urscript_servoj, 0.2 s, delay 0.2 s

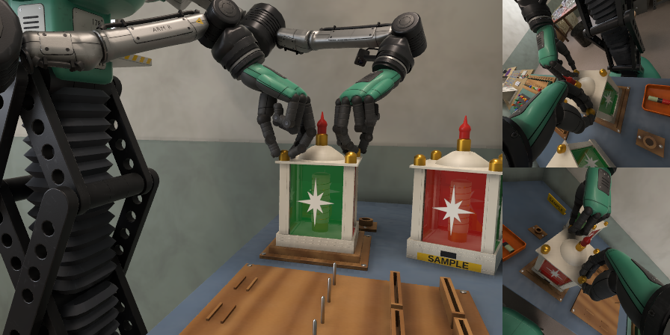R joints 15 16 -55 112 -6 -83 50, 371 25 974, 0 0 -100, 99 14 0, 10, tips 7 35 123, 25 60 125, 6 61 124, -10 42 57, -22 42 52. L joints 52 18 -48 51 79 -100 -112, 476 130 975, 1 0 -100, 70 71 1, 12, tips 16 -33 124, 24 -61 125, 6 -59 124, -10 -43 56, -22 -41 51. Torso joints 451. Base. Camera 523 -604 1028, -31 94 -13, 95 31 0
servoj([0.2562, 0.2804, -0.9559, 1.9595, -0.1115, -1.4445, 0.8701]) # right
rq_move(228) # right
set_thumb([0.007, 0.035, 0.123]) # right
set_index([0.025, 0.060, 0.125]) # right
set_middle([0.006, 0.061, 0.124]) # right
set_ring([-0.010, 0.042, 0.057]) # right
set_little([-0.022, 0.042, 0.052]) # right
servoj([0.9009, 0.3138, -0.8347, 0.8964, 1.3791, -1.7453, -1.9501]) # left
rq_move(223) # left
set_thumb([0.016, -0.033, 0.124]) # left
set_index([0.024, -0.061, 0.125]) # left
set_middle([0.006, -0.059, 0.124]) # left
set_ring([-0.010, -0.043, 0.056]) # left
set_little([-0.022, -0.041, 0.051]) # left
set_torso([0.451])
set_base([0.000, 0.000, 0.0000])

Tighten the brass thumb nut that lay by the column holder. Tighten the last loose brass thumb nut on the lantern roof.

servoj([0.2642, 0.2758, -0.9477, 1.9832, -0.1032, -1.4752, 0.8596]) # right
rq_move(191) # right
set_thumb([0.012, 0.027, 0.124]) # right
set_index([0.024, 0.067, 0.125]) # right
set_middle([0.007, 0.067, 0.124]) # right
set_ring([-0.010, 0.042, 0.060]) # right
set_little([-0.021, 0.040, 0.055]) # right
servoj([0.9021, 0.3263, -0.8266, 0.9322, 1.3853, -1.7640, -1.9261]) # left
rq_move(188) # left
set_thumb([0.015, -0.027, 0.124]) # left
set_index([0.024, -0.067, 0.125]) # left
set_middle([0.006, -0.067, 0.125]) # left
set_ring([-0.010, -0.042, 0.060]) # left
set_little([-0.021, -0.038, 0.054]) # left
set_base([0.000, 0.000, 0.0001])
